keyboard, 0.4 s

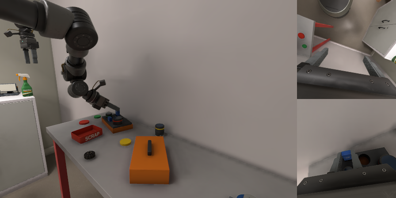R -174 216 730, 70 55 46, 56 -1 -83, 27. L -684 -27 853, 0 100 0, -82 0 57, 110. Base. Camera 289, 0 22 98, 100 -1 0

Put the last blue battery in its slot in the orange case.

R> a1 f17 x6
